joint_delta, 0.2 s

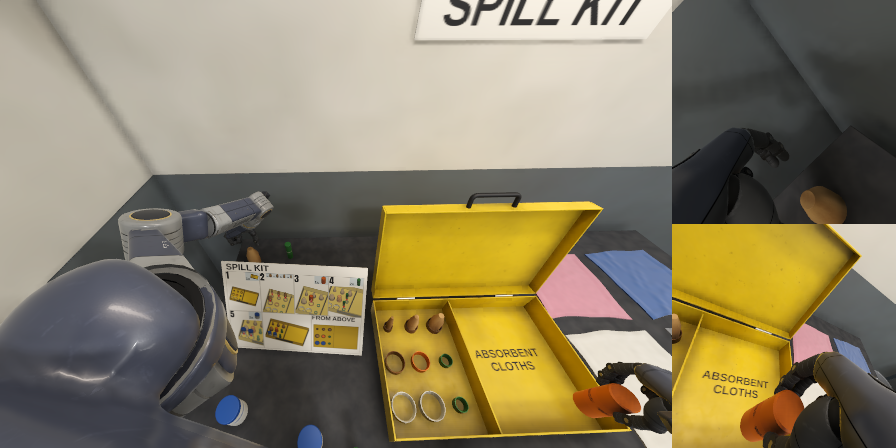R joints 89 32 -56 116 46 -94 -15, 397 -376 287, 0 0 -100, 100 9 0, 35, tips 15 20 124, 24 71 125, 5 70 125, -10 43 56, -22 42 51. L joints 64 74 -112 52 53 -75 115, 436 612 135, -1 0 -100, 34 -94 0, 72, tips 15 -3 124, 24 -90 125, 7 -91 125, -10 -40 66, -21 -39 60. Torso joints 752. Base. Head 28 45. Camera 105 39 796, 62 33 -71, 47 -88 0

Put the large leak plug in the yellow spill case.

R501500500500500500500485t501516497i499492499m501492497r500500500l501499501 L496490499489493509503501t500500500i500500500m500500500r500500500l500500500 B500500500
